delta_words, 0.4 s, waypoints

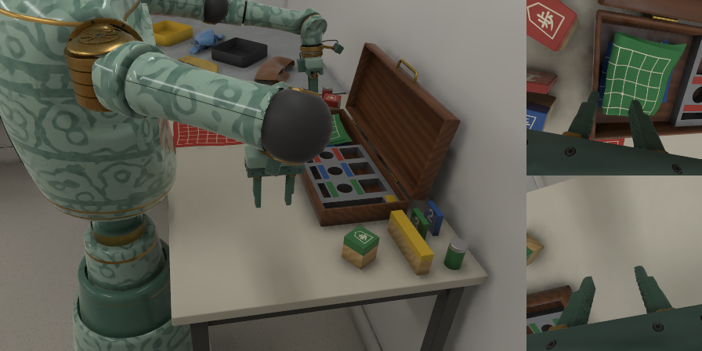R 29 595 792, -1 100 0, -99 -1 -16, 52. L 163 625 1362, 9 98 -18, 5 -18 -98, 39. Base. Camera 1537, 1 56 83, 100 -1 0

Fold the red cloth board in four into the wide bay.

R right 0 L left 7 up 32 near 16 tipaway 8 cw 13 tipleft 2 open 6 B500500500
